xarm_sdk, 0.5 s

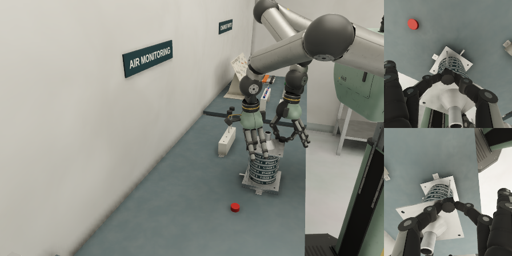R 339 -33 190, 8 3 -100, -83 56 -5, 20, tips 0 -19 145, 23 91 138, 0 18 146, -23 91 138. L 481 25 189, -9 -3 -100, 12 -99 2, 19, tips 0 19 145, 23 -94 136, 0 -18 146, -23 -94 136. Base. Camera 721 896 681, -2 -90 -43, -100 3 -1
right.set_servo_cartesian([339.2, -32.9, 190.2, -177.1, 4.1, -123.8])
right.set_gripper_position(135)
right.move_thumb(0.0, -19.3, 144.8)
right.move_index(23.0, 91.2, 138.3)
right.move_middle(0.0, 18.4, 146.4)
right.move_ring(-23.0, 91.4, 138.2)
left.set_servo_cartesian([480.9, 25.0, 188.6, 178.7, 5.3, 6.5])
left.set_gripper_position(130)
left.move_thumb(0.0, 19.1, 144.7)
left.move_index(23.0, -94.3, 136.3)
left.move_middle(0.0, -17.9, 146.2)
left.move_ring(-23.0, -93.8, 136.4)
base.move(0.0, 0.0, 0.0)

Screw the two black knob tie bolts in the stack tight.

right.set_servo_cartesian([340.0, -32.2, 190.8, -180.7, 4.8, -168.4])
right.set_gripper_position(28)
right.move_thumb(0.0, -2.3, 138.1)
right.move_index(23.0, 83.6, 142.9)
right.move_middle(0.0, -7.6, 135.3)
right.move_ring(-23.0, 80.6, 143.9)
left.set_servo_cartesian([482.9, 23.9, 191.0, 174.9, 0.7, -57.0])
left.set_gripper_position(30)
left.move_thumb(0.0, 2.6, 138.0)
left.move_index(23.0, -87.4, 140.7)
left.move_middle(0.0, 7.5, 134.8)
left.move_ring(-23.0, -80.1, 144.4)
